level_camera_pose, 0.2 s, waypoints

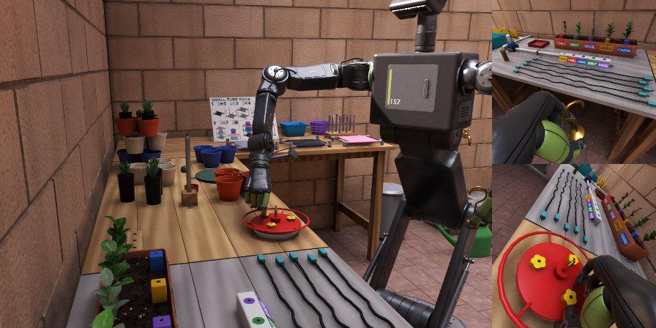R 51 430 1164, -1 100 -6, -6 -6 -100, 20, tips 17 22 108, 17 70 108, 6 44 65, -10 42 57, -22 41 51. L 486 327 842, -45 83 33, 60 0 80, 10, tips 16 -29 124, 15 -63 125, 7 -45 63, -10 -43 56, -22 -42 51. Base. Camera 469, 0 23 97, 100 0 0
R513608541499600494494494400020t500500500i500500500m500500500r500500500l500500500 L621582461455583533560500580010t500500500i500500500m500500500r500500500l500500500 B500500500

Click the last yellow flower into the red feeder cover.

R513607537498599486494486401021t500500499i500502500m500500506r500499505l501498505 L621582461455583533560500580000t501482494i503519493l501501501
